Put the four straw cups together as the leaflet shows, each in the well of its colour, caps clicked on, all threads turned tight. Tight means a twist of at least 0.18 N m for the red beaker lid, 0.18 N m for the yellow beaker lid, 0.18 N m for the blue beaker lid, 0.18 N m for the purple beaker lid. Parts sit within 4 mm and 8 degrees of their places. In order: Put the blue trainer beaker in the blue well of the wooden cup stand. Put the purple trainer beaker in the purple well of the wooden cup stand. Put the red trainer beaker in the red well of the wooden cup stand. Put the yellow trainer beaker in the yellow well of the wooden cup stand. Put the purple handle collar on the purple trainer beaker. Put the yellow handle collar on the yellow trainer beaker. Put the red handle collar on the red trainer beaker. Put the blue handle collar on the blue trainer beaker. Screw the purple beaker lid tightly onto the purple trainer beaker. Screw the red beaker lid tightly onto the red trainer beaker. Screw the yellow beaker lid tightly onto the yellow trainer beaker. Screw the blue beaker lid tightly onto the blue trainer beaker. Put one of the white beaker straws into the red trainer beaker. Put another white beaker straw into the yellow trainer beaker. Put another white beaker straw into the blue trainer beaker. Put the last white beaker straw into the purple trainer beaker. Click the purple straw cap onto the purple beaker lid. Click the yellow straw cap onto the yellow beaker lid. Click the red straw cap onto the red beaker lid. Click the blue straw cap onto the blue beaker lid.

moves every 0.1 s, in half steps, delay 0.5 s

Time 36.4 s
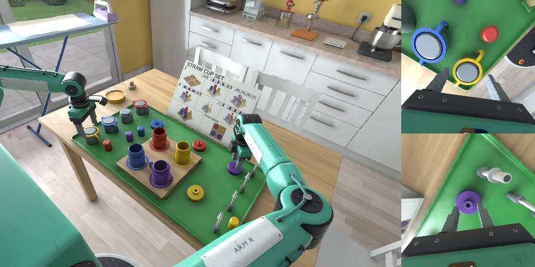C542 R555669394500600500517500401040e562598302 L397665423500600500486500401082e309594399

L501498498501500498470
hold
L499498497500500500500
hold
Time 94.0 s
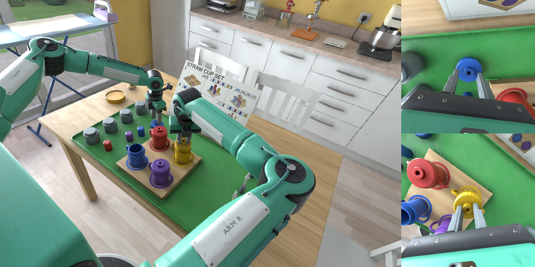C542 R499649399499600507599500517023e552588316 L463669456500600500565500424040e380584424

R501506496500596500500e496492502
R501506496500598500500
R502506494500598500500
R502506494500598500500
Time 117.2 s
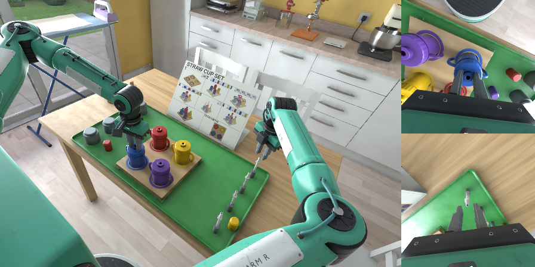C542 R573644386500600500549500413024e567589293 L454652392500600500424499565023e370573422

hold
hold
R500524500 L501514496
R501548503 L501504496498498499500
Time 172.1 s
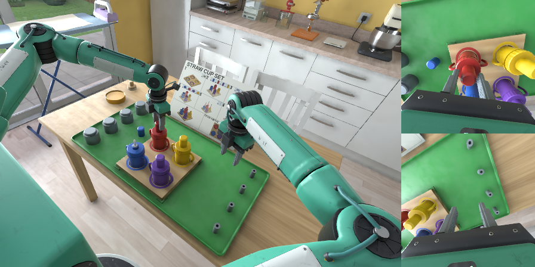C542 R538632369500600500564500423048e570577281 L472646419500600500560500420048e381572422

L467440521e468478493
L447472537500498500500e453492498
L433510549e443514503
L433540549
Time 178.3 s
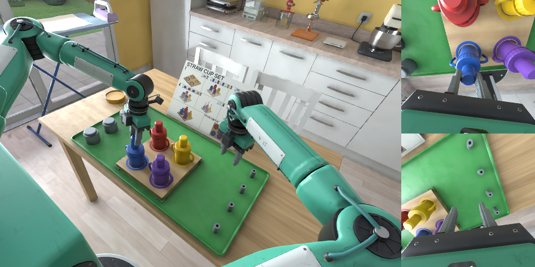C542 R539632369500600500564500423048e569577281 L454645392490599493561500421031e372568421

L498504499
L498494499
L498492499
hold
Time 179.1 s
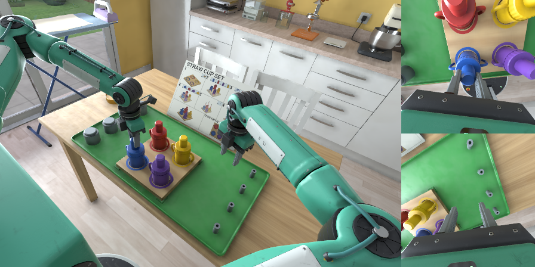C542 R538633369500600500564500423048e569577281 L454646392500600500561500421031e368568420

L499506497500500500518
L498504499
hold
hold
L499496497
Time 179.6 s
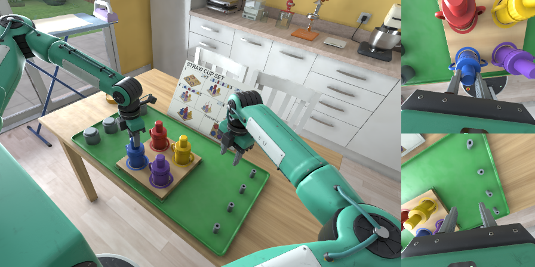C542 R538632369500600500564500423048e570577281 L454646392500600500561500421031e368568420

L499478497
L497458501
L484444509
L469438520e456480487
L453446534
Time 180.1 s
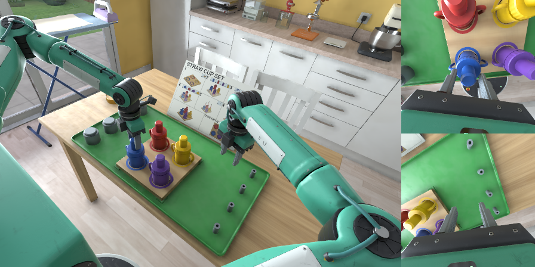C542 R538632369500600500564500423048e570577281 L454646392500600500561500421049e369568420

L442462543
L436480546
L437494544
L454508532e455518492
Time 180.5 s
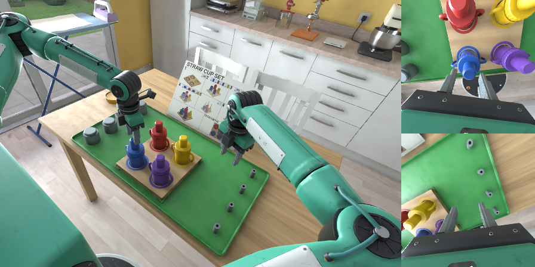C542 R539632369500600500564500423048e570577281 L452637394500600500561500421049e362565418

L476516518e476510496
L491512506
L497504501
hold
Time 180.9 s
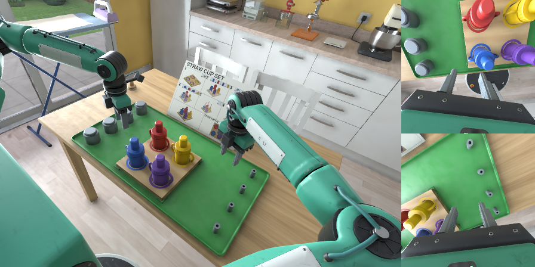C542 R538632369500600500564500423048e570577281 L437630405500600500561500421049e345569415

hold
hold
hold
hold
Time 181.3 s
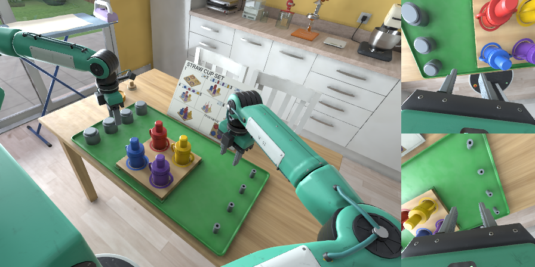C542 R538632369500600500564500423048e569577281 L434633407500600500561500421049e342570415

hold
L501498496
hold
hold
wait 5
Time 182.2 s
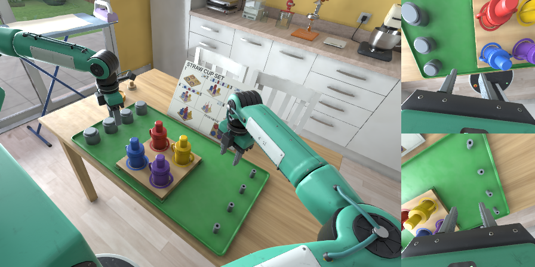C542 R538632369500600500564500423048e569577281 L434633407500600500561500421049e342570415

hold
hold
hold
hold
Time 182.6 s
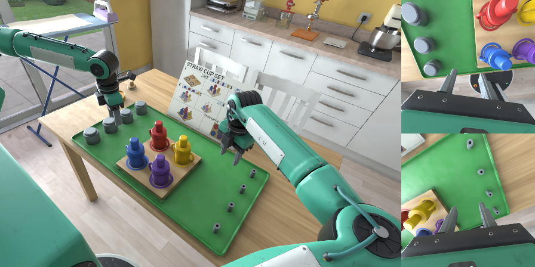C542 R538632369500600500564500423048e569577281 L434633407500600500561500421049e342570415

hold
hold
hold
hold
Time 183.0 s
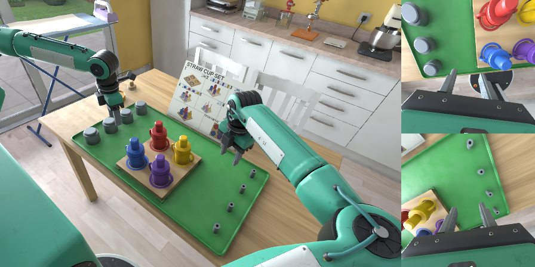C542 R538632369500600500564500423048e569577281 L434633407500600500561500421049e342570415

done
